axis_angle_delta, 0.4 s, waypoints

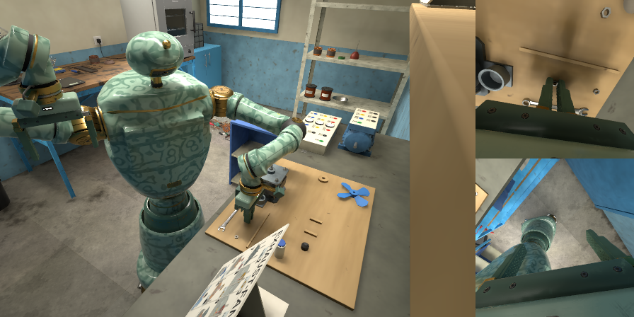R 318 -278 316, 0 0 -100, 0 -100 0, 110. L 489 140 26, 0 0 -100, 49 -87 0, 9. Base. Camera 946 -193 633, -71 44 -56, 51 86 3

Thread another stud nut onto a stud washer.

right position: 0.0 0.0 0.0
left position: -2.4 2.9 5.3; rotation: 0.00 0.00 1.00 18.8; gripper: 0.7
base: 0.0 0.0 0.0
